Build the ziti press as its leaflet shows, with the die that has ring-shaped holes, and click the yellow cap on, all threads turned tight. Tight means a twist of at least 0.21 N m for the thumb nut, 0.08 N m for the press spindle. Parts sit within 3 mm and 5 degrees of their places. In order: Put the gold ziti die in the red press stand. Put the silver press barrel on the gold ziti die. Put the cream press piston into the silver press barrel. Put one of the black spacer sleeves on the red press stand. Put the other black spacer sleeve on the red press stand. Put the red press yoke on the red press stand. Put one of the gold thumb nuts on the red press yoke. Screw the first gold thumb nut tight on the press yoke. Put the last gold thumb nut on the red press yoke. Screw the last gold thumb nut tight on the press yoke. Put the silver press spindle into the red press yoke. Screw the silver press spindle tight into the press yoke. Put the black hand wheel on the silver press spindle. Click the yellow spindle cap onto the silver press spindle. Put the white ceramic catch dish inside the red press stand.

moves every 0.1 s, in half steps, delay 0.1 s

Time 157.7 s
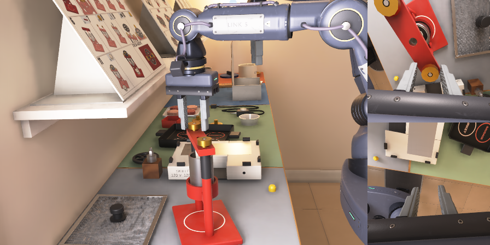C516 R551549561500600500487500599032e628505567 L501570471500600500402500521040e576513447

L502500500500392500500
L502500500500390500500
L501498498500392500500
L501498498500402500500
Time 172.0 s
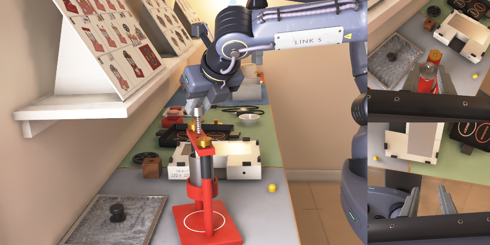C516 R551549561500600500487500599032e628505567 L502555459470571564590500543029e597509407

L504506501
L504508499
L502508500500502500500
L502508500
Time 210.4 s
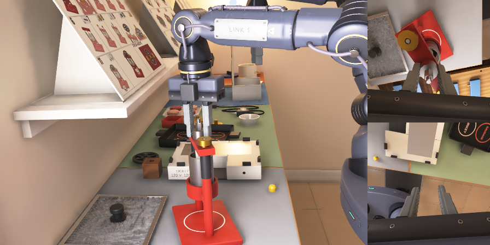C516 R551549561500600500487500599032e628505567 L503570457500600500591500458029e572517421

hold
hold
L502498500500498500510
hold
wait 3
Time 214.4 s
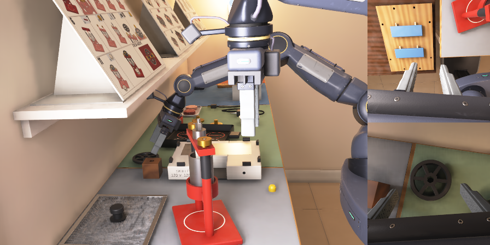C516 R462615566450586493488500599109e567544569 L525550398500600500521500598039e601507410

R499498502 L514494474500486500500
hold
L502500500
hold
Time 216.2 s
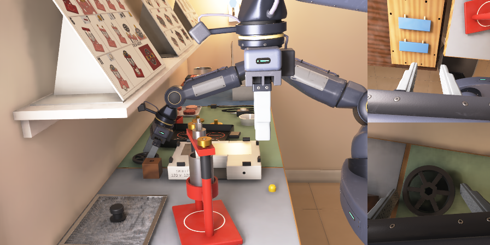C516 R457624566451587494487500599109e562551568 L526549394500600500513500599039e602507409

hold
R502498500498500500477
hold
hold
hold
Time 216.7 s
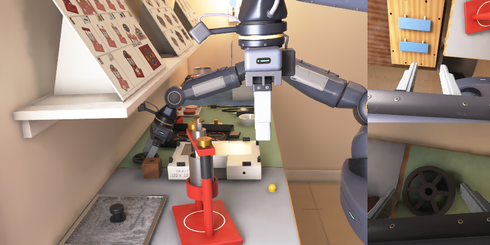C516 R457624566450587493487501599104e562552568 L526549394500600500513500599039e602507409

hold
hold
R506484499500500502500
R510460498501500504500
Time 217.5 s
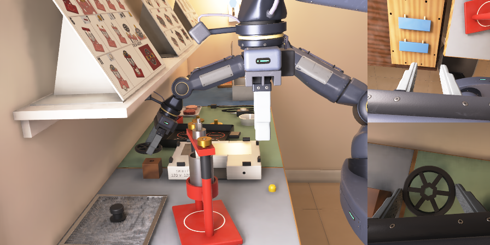C516 R464610563441580493487500599091e575533571 L526549394500600500513500599039e602507409

R567412465496498526500
R567414461496496517500
R565416455500492506500
R564418449501490496500
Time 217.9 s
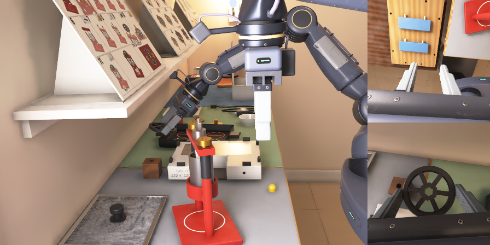C516 R478591555429569489485500599091e593517570 L526550394500600500513500599039e602507409

R555430449501490487500
R541448459502492483500
R534458461503492481500e509492494
R535454452505490478500
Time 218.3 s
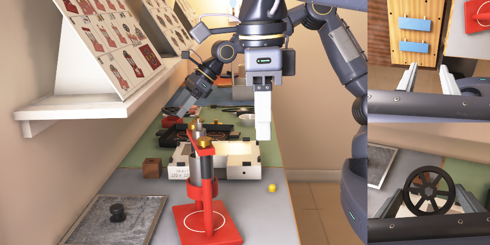C516 R488578546436575486479500598091e600512568 L527549394500600500513500599039e602507409

R539448435507488478500
R539448416505490478500
R533454401504492483500
R523464395504494491500
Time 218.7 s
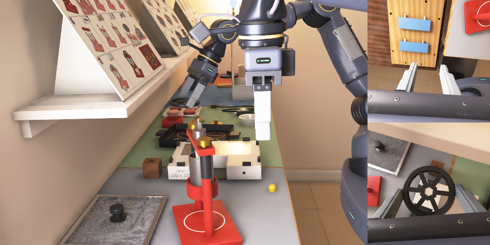C516 R495568531449585485472500596091e599510562 L526549394500600500513500599039e602507409

R516470391501494496500
R514474389
R513476387
R512476390500498502500
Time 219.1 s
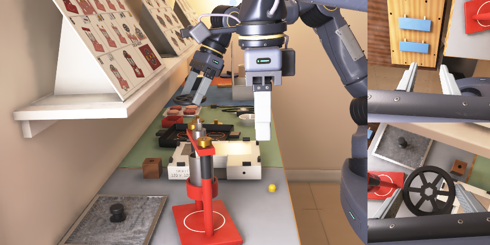C516 R499562507453587484469500595091e595510552 L526550394500600500513500599039e602507409

R511476386500496502500
R511476388
R511476388498496500500
R511476388 L502498501
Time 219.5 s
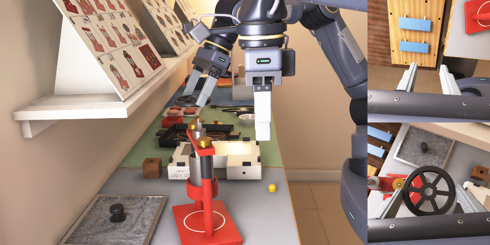C516 R500557483453587484467500595091e590512538 L526550393500600500513500599039e602507409

R511478394
R512480406500498500500
R509492430
R508512457
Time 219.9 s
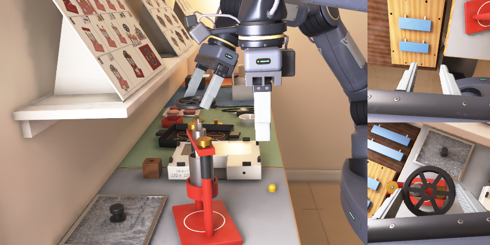C516 R502553461453587483466500594091e586516523 L526550393500600500513500599039e602507409

R504518484
R501508498
hold
hold
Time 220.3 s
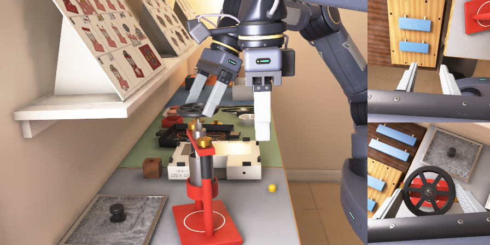C516 R502556457453587483465500594091e586516522 L526550394500600500513500599039e602507409

hold
hold
hold
R503498503
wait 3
R505500503500498502500
R505502503
R502504501500496500500
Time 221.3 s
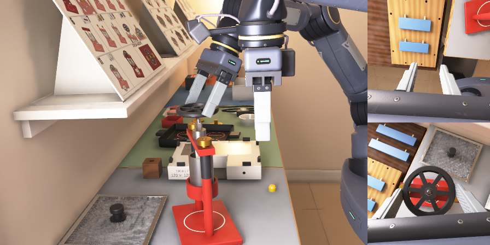C516 R503556458453586482465500594091e586516523 L526550393500600500513500599039e602507409

R502506501
R502508501
R504508501
R503508503
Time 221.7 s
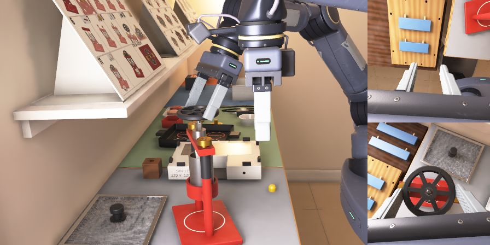C516 R503558458454587482463500593091e586516523 L526550393500600500513500599039e602507409

R503508503
R502510501
R502510501500498500500
R502510501
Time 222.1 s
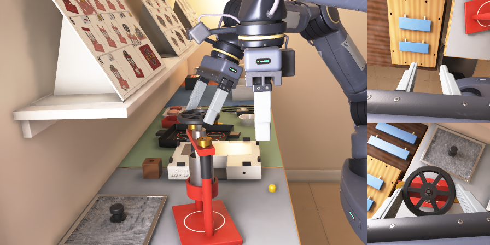C516 R503560458454587482463500593091e586516524 L526550393500600500513500599039e602507409

R502508501
R502508501
R503510503
R503510503
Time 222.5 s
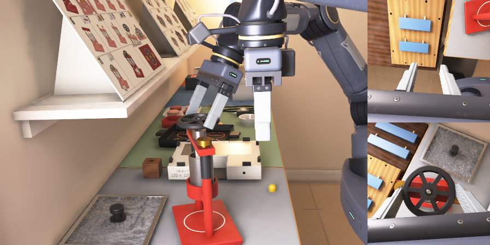C516 R503563457454587481462500593091e585516524 L526550393500600500513500599039e602507409

R502508501
R502506501
hold
hold
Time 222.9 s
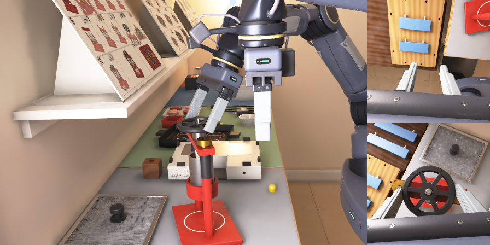C516 R503564458453586481462500593091e585516524 L526550393500600500513500599039e602507409

R503502503500500500511 L509512520500500500503
L515528544
L523544566
L528552578
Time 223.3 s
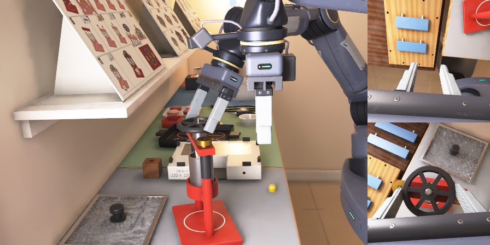C516 R503564458453586481462500593091e586516525 L528554399500600500513500599039e606505410

R502502501 L532558587
L530558589
L530558587
R505494503 L528558588
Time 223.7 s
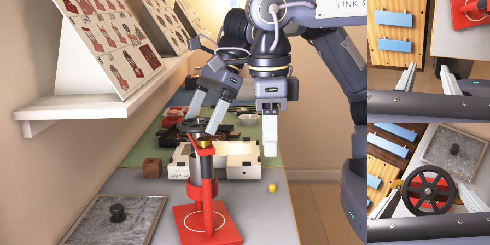C516 R503565458453587481462500593102e585516524 L534567417500600500513500599042e612504410

R512476505 L526556588
R521456511500502500500 L527558592
R527454526500506498500 L524556589
R530464546501510496500 L524554589
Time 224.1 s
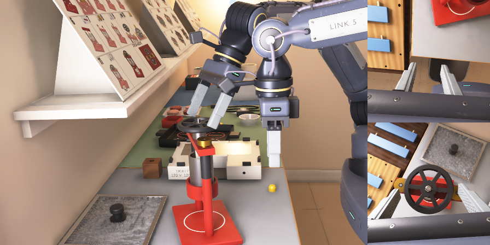C516 R505559459453587482463500593102e589514526 L539579436500600500513500599042e611504411

R533478574504518491500 L523554593
R538488596503526487500 L521554592
R542490609502532485500e534478555 L519554594
R542492609503532487500 L517550593
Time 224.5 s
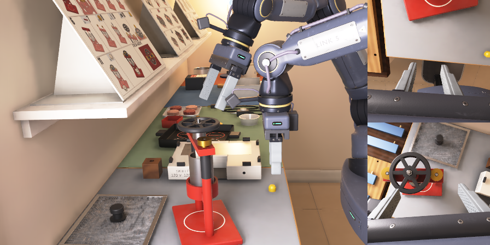C516 R512555476458590490478501598102e596508536 L544592455500600500513500599042e602505414

R541492607502530485500 L517552593
R541490607502530485500 L517552595
R541490605502530485500 L515550593
R543490605500532484500 L515552595e432518558
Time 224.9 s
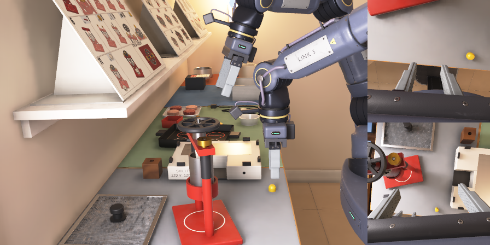C516 R521553498466594500501501600102e604505546 L547603475500600500513500599042e589507424

R538492594498532484500 L515552595e435522563
R533496576499530486500 L514548589500500502500
R523498552499524488500 L511538569
R519496536498518490500 L508526549
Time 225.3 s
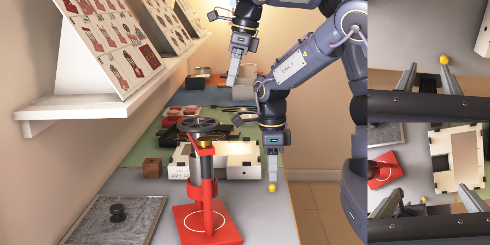C516 R528552517477597505523501597102e610504552 L550614494500600499513501599042e577511438

R520498538498520490500 L506512523
R530498554497524488500
R542496576497528488500
R551494590495528489500
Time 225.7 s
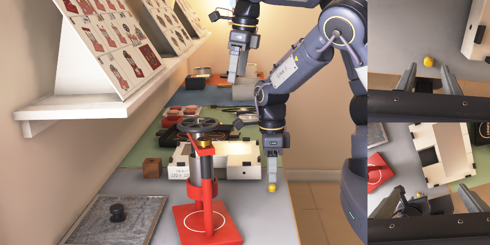C516 R533552527485599506538500592102e614504556 L550616499500600500513500599042e576512440

R555494596493528489500
R553494596493526487500
R553494596495526487500
R551494590495526489500
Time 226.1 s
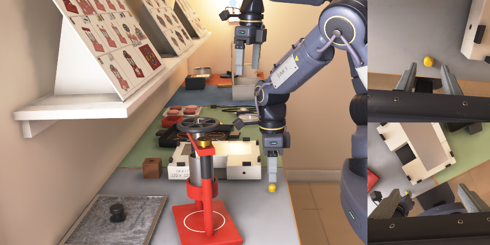C516 R544551548494600503556501583102e624504563 L550616499500600500513500599042e576512440

R543494572494520493500
R531496550497514495500 L502500500
R515498525499508496500
R506498507
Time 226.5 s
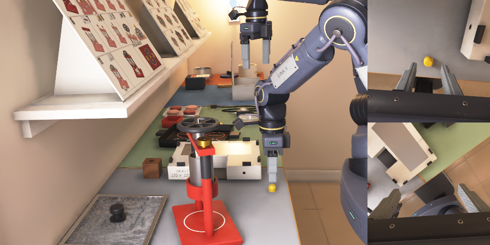C516 R552550561500600500567500575102e629504565 L550616499500600500513500599042e576512440

hold
hold
hold
hold
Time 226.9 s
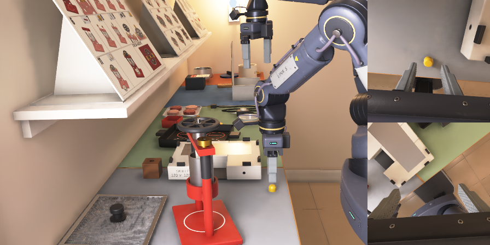C516 R552550562500600500567500574102e629504565 L550616499500600500513500599042e576512440

R501498496
R500498494
hold
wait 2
L501518498
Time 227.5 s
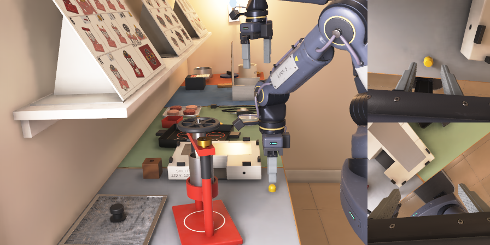C516 R551550561500600500567500574102e629504565 L550616499500600500513500599042e576512440

L503536497
L503542497
L504536499500502500500
L502520500
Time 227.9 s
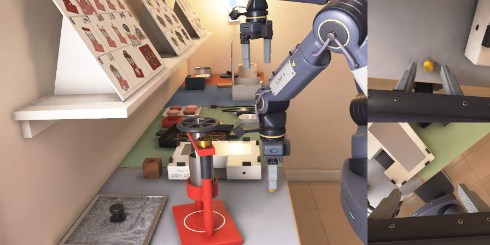C516 R551550561500600500567500574102e629504565 L551623499500600500513500599042e573514444

hold
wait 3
L502500500500500500469
hold
hold
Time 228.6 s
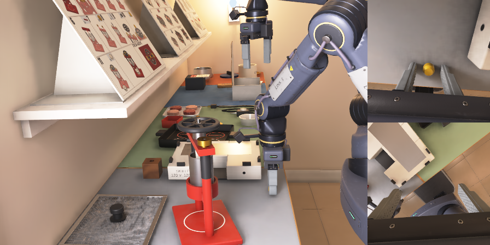C516 R551550561500600500567500574102e629504565 L551625499500600500513500599042e572515444

L501498498
hold
hold
L501494498
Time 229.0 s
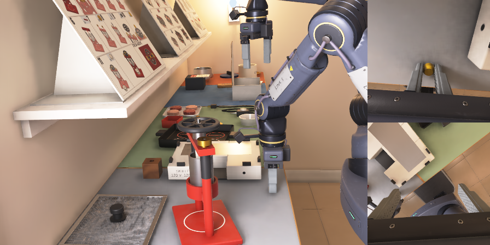C516 R551550561500600500567500574102e629504565 L551625499500600500513500599019e572515444

L497472497
L492448492
L479424481
L465410467
